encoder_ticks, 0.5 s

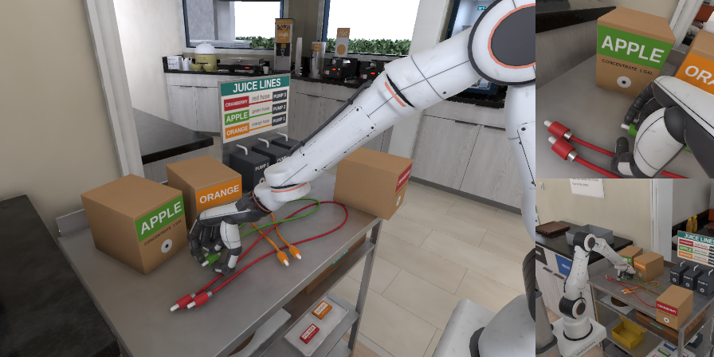R joints -10 21 116 -92 -19 119, 644 218 3, -4 38 -92, 99 12 1, 15, tips 23 41 155, 24 92 157, 8 61 105, -14 57 94, -30 55 85. Torso joints 466. Base. Camera 172 521 504, 62 -66 -44, -72 -69 2
1933,2291,3369,997,1836,3398,15,23,41,155,24,92,157,8,61,105,-14,57,94,-30,55,85,466,0,0,2048

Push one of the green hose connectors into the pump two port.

1945,2289,3379,971,1786,3418,14,23,41,155,24,91,156,8,61,105,-14,57,94,-30,55,84,466,0,0,2048
